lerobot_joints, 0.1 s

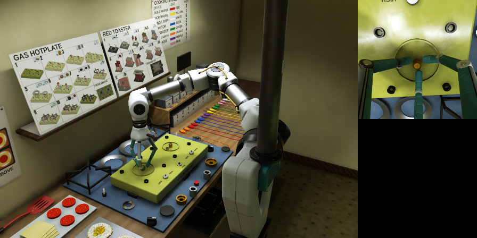R joints 113 40 -119 89 -74 75 167, 562 -164 88, 0 0 -100, 55 83 0, 25, tips 0 -19 198, 17 8 199, -14 12 199. Torso joints 341. Base. Camera -216 776 914, 48 -76 -44, -85 -53 -1
{"j1.pos": 112.8, "j2.pos": 39.6, "j3.pos": -118.7, "j4.pos": 89.5, "j5.pos": -74.1, "j6.pos": 75.4, "j7.pos": 167.3, "grip.pos": 14, "thumb_x.pos": 0.0, "thumb_y.pos": -18.8, "thumb_z.pos": 198.5, "index_x.pos": 16.9, "index_y.pos": 8.1, "index_z.pos": 199.1, "middle_x.pos": -14.5, "middle_y.pos": 11.9, "middle_z.pos": 198.9, "t1.pos": 341.1, "forward.pos": 0.0, "left.pos": 0.0, "turn_left.pos": 0.0}

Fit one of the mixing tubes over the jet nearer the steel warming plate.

{"j1.pos": 112.8, "j2.pos": 39.6, "j3.pos": -118.7, "j4.pos": 89.5, "j5.pos": -74.1, "j6.pos": 75.4, "j7.pos": 167.3, "grip.pos": 16, "thumb_x.pos": 0.0, "thumb_y.pos": -20.5, "thumb_z.pos": 198.4, "index_x.pos": 17.9, "index_y.pos": 9.7, "index_z.pos": 198.9, "middle_x.pos": -17.7, "middle_y.pos": 10.6, "middle_z.pos": 199.8, "t1.pos": 341.1, "forward.pos": -0.1, "left.pos": 0.0, "turn_left.pos": 0.0}
